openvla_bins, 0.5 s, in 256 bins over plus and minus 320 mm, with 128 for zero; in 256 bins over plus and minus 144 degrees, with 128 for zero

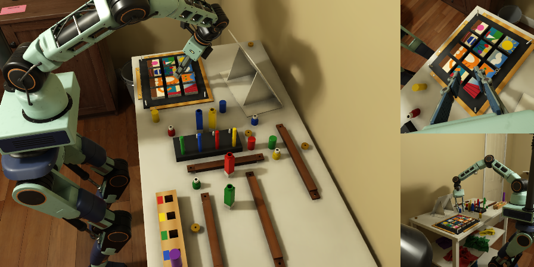R -70 -237 1364, -42 44 79, 44 -66 60, 38. Base. Camera 1730, -4 -68 -73

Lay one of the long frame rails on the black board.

151 156 87 124 165 162 70 128 128 128
